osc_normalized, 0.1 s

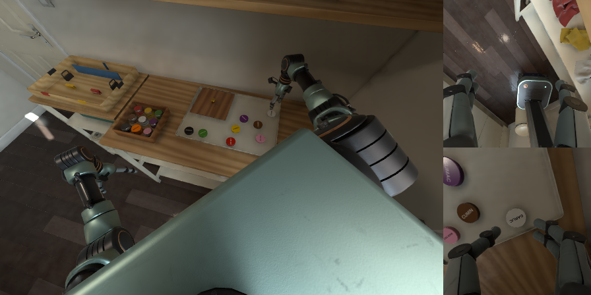R 439 -650 952, 0 0 -100, 27 -96 0, 54, tips 0 -36 145, 12 35 146, -12 35 146. L 544 236 897, 0 0 -100, 0 -100 0, 126, tips 0 75 145, 12 -74 147, -12 -74 147. Base. Camera 106 -40 1574, 39 -28 -88, -58 -82 0

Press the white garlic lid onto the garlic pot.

[0.000, 0.000, 0.000, 0.000, 0.000, 0.000, 0.14, 0.000, 0.000, 0.000, 0.000, 0.000, 0.000, 0.000, 0.000, 0.000, 0.000, 0.000, 0.000, 0.000, 0.000, 0.000, -1.00, 0.000, 0.000, 0.000, 0.000, 0.000, 0.000, 0.000, 0.000, 0.000, 0.000, 0.000, 0.000]
